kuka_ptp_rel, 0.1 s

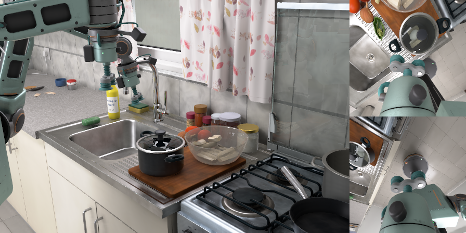R joints 154 -12 28 61 -69 -92 99, 456 49 383, 0 0 -100, 0 -100 0, 40. L joints 162 -6 -45 114 -37 -41 -19, 458 417 235, 23 -2 -97, -11 -99 -1, 40. Torso joints 643. Camera 679 -818 603, -7 94 -32, 100 7 -3

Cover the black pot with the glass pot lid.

END
